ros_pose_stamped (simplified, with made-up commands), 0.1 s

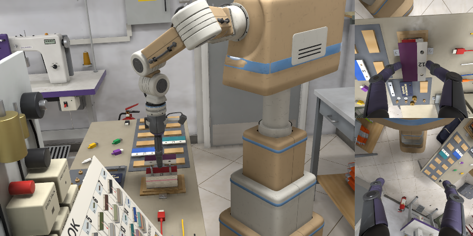R 283 30 527, 0 0 -100, 0 100 0, 126, tips 0 -74 146, 0 74 147. L 16 533 101, 0 1 -100, -81 58 1, 50, tips 0 33 146, 0 -33 146. Base. Camera -803 1058 623, 75 -55 -38, -61 -79 -6
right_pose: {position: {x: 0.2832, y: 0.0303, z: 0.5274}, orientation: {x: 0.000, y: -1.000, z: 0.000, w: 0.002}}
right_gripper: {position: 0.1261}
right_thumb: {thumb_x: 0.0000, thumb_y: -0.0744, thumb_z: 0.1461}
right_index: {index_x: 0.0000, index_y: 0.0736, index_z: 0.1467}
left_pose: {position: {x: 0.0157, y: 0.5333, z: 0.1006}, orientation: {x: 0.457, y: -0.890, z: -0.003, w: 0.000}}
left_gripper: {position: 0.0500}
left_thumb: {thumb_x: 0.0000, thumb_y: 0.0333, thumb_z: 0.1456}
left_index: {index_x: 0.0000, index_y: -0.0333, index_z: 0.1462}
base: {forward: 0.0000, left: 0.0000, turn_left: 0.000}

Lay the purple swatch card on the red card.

right_pose: {position: {x: 0.2831, y: 0.0301, z: 0.5273}, orientation: {x: 0.000, y: -1.000, z: 0.001, w: 0.002}}
left_pose: {position: {x: 0.0162, y: 0.5329, z: 0.0973}, orientation: {x: 0.457, y: -0.890, z: -0.003, w: 0.000}}
left_gripper: {position: 0.0355}
left_thumb: {thumb_x: 0.0000, thumb_y: 0.0161, thumb_z: 0.1416}
left_index: {index_x: 0.0000, index_y: -0.0080, index_z: 0.1399}
